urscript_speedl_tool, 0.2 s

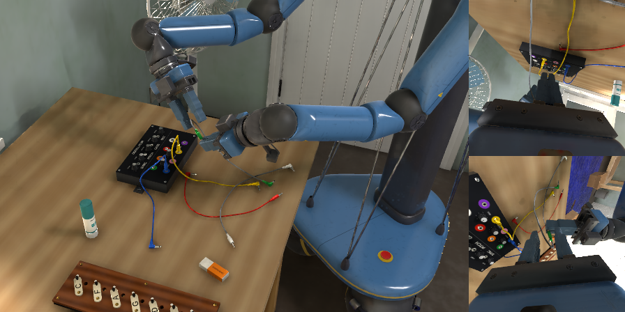R -71 721 987, 49 69 -52, 75 -65 -15, 32. L -36 757 948, -65 62 45, -45 16 -88, 2. Camera 867, 2 64 77, 100 -3 0

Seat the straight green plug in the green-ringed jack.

speedl(in_tool([0.000, 0.000, 0.000, 0.00, 0.00, 0.00]), a=5) # right
rq_move(169) # right
speedl(in_tool([0.000, 0.000, 0.000, 0.00, 0.00, 0.00]), a=5) # left
rq_move(255) # left
